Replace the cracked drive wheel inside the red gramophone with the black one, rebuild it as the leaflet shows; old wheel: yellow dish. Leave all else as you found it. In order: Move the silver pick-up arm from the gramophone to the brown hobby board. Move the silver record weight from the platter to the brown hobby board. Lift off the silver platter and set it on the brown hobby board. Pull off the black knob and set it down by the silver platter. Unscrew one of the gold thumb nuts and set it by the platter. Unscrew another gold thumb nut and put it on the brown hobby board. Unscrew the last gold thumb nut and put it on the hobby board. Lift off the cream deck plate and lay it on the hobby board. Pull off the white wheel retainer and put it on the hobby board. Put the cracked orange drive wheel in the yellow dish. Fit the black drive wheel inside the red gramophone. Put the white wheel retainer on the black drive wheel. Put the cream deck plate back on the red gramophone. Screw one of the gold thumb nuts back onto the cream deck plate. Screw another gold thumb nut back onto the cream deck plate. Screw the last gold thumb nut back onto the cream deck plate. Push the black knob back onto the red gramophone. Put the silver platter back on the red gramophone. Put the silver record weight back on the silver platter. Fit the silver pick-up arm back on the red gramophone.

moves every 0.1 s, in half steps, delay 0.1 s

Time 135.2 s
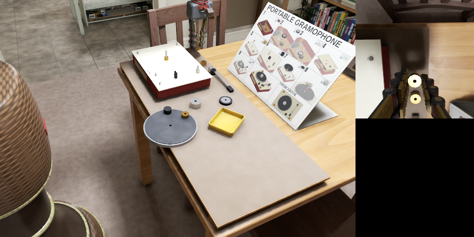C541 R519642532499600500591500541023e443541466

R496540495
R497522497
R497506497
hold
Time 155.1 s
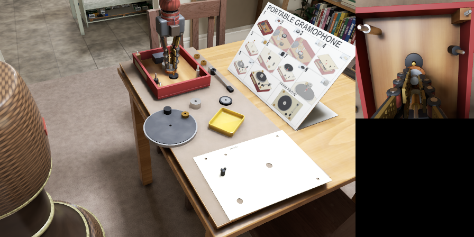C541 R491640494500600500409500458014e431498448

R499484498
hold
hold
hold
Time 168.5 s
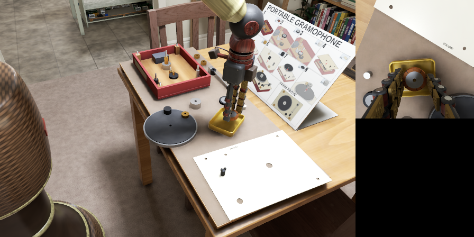C541 R539640422500600500444500417044e455509409

R492538508
R495532504
R496520501
R498508499
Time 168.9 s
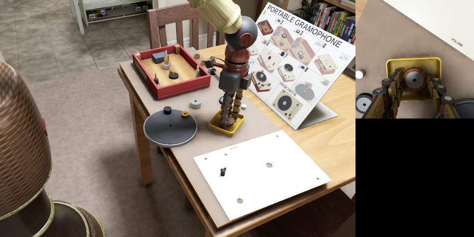C541 R537648424499600500446500416044e457513410

hold
hold
R498498499500500500510
R498498501500498500507
hold
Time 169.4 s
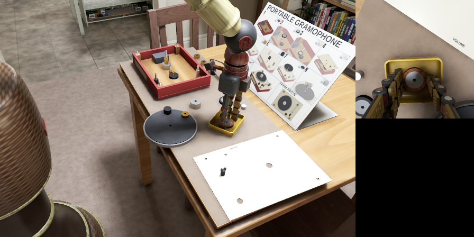C541 R537649424500600500446500416044e457514410

hold
hold
hold
hold
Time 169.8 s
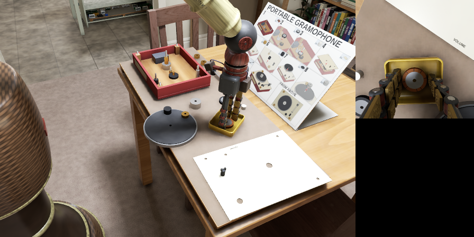C541 R537650424499600500446500416051e457514410

hold
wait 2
R494496502
hold
hold
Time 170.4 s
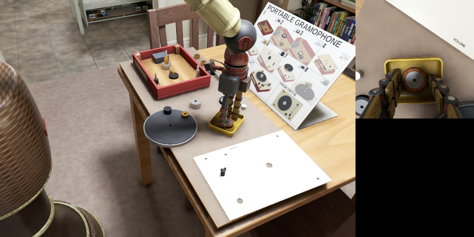C541 R537650424500600500446500416051e457514410

hold
R498482501
R498464501500502500509
R499450504499508498500
R499450511500516500500
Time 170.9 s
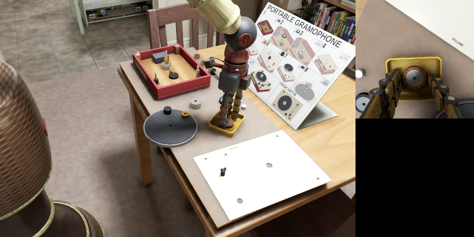C541 R537645424500600500445500416051e455510410

R500462531500532500500
R505480555500548500500
R507496579500564500500
R506504592500572500500
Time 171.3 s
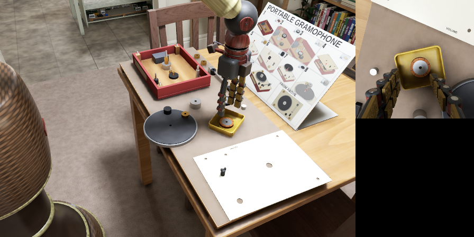C541 R538639430500600500428501430060e454508413

R506510592500572500500
R508506583500566500500
R502504562500552500500
R500500539502534499500
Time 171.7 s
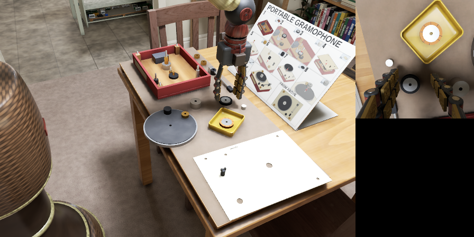C541 R540642451500600499402500479060e456516425

R498496517502516499500
R499496504
hold
hold
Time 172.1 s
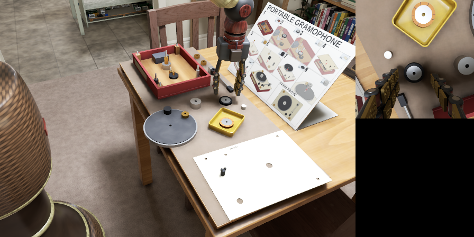C541 R540642455500600500400500490060e456517426

hold
hold
R499496496
hold
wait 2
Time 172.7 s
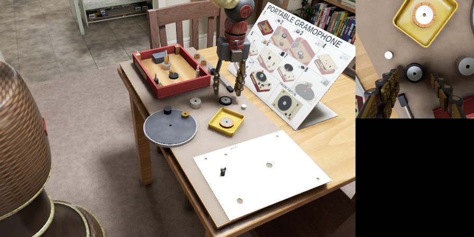C541 R541642454500600500401500490060e456517426

R498510499
R498522499
R497528497
R498524499
